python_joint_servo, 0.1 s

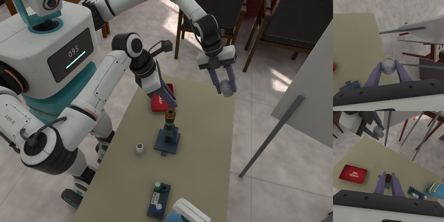R joints 96 19 -73 104 -104 89 52, 490 26 252, 43 27 -86, 52 -85 0, 19. L joints 118 36 -117 85 -88 61 141, 647 215 209, 50 -2 -86, 86 5 50, 47. Torso joints 360. Base. Camera 637 -461 803, -21 61 -76, 92 38 5
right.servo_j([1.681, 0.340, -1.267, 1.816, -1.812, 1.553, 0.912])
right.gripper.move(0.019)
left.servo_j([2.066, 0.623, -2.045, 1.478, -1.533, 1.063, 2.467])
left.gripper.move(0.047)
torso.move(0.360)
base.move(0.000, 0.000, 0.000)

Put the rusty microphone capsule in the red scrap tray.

right.servo_j([1.704, 0.328, -1.253, 1.801, -1.789, 1.573, 0.909])
right.gripper.move(0.000)
left.servo_j([2.067, 0.624, -2.046, 1.482, -1.534, 1.063, 2.469])
left.gripper.move(0.037)
